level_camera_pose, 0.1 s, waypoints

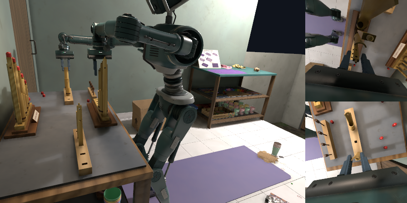R -563 278 1316, 14 94 -31, -91 0 -41, 24. L -253 216 990, 1 100 0, -91 1 -42, 31. Base. Camera 456, 3 33 94, 100 -8 0
R359569579514594469409500459024 L437554498501600500409501458031 B500500500

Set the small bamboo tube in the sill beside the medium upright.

R359565579514594469409500459000 L437549498501600500410500457031
